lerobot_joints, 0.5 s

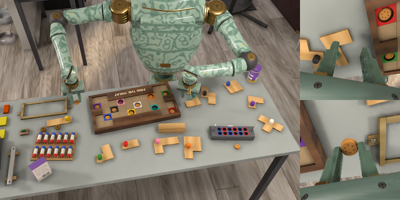R joints 73 85 -96 106 -121 76 -14, 345 -479 933, 0 -1 -100, 26 -96 1, 27. L joints 75 32 -87 112 121 -115 -77, 352 112 987, -18 4 -98, -27 -96 1, 36. Torso joints 409. Base. Camera 1413 -73 2195, -65 -1 -76, -2 100 1
{"right_j1.pos": 73.5, "right_j2.pos": 85.4, "right_j3.pos": -96.2, "right_j4.pos": 105.8, "right_j5.pos": -121.4, "right_j6.pos": 76.4, "right_j7.pos": -13.9, "right_grip.pos": 24, "left_j1.pos": 75.5, "left_j2.pos": 32.0, "left_j3.pos": -86.9, "left_j4.pos": 112.3, "left_j5.pos": 121.0, "left_j6.pos": -115.1, "left_j7.pos": -77.3, "left_grip.pos": 33, "t1.pos": 409.4, "forward.pos": 0.0, "left.pos": 0.0, "turn_left.pos": 0.0}

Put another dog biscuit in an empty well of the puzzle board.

{"right_j1.pos": 74.7, "right_j2.pos": 77.7, "right_j3.pos": -99.3, "right_j4.pos": 122.6, "right_j5.pos": -132.9, "right_j6.pos": 81.6, "right_j7.pos": 10.2, "right_grip.pos": 24, "left_j1.pos": 72.7, "left_j2.pos": 43.7, "left_j3.pos": -79.3, "left_j4.pos": 104.3, "left_j5.pos": 111.9, "left_j6.pos": -110.5, "left_j7.pos": -89.0, "left_grip.pos": 33, "t1.pos": 409.1, "forward.pos": 0.0, "left.pos": 0.0, "turn_left.pos": 0.0}
